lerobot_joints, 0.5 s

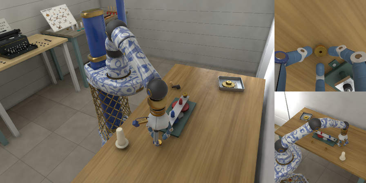R joints 27 51 19 72 -17 59 -133, 611 -160 876, 0 0 -100, -60 80 0, 35, tips 0 -26 146, 22 13 146, -22 12 146. Torso joints 517. Base. Camera 1027 -524 1504, -68 46 -57, 60 79 -8
{"j1.pos": 26.8, "j2.pos": 51.0, "j3.pos": 18.7, "j4.pos": 72.3, "j5.pos": -17.2, "j6.pos": 59.4, "j7.pos": -132.8, "grip.pos": 25, "thumb_x.pos": 0.0, "thumb_y.pos": -25.9, "thumb_z.pos": 146.4, "index_x.pos": 21.9, "index_y.pos": 13.1, "index_z.pos": 146.0, "middle_x.pos": -21.9, "middle_y.pos": 12.5, "middle_z.pos": 146.2, "t1.pos": 517.2, "forward.pos": 0.0, "left.pos": 0.0, "turn_left.pos": 0.0}

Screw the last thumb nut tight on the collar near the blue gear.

{"j1.pos": 26.6, "j2.pos": 52.6, "j3.pos": 18.3, "j4.pos": 72.9, "j5.pos": -17.6, "j6.pos": 57.3, "j7.pos": -132.4, "grip.pos": 22, "thumb_x.pos": 0.0, "thumb_y.pos": -23.9, "thumb_z.pos": 146.4, "index_x.pos": 20.9, "index_y.pos": 12.1, "index_z.pos": 146.0, "middle_x.pos": -19.9, "middle_y.pos": 11.5, "middle_z.pos": 146.1, "t1.pos": 517.2, "forward.pos": -0.1, "left.pos": 0.1, "turn_left.pos": 0.0}
